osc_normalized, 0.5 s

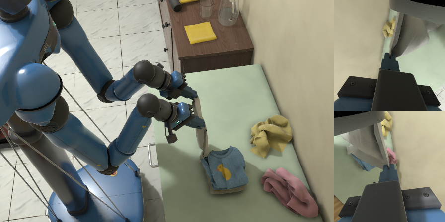R 523 -170 1163, 74 3 -67, 67 -2 74, 4. L 520 -40 1163, 74 -2 -67, -67 -3 -74, 2. Base. Camera 371 -825 2172, 4 58 -81, 99 -13 -5

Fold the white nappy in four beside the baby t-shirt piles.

[0.000, 0.000, 0.000, 0.000, 0.000, 0.000, 1.00, 0.000, 0.000, 0.000, 0.000, 0.000, 0.000, 1.00, -0.127, -0.378, 0.002]
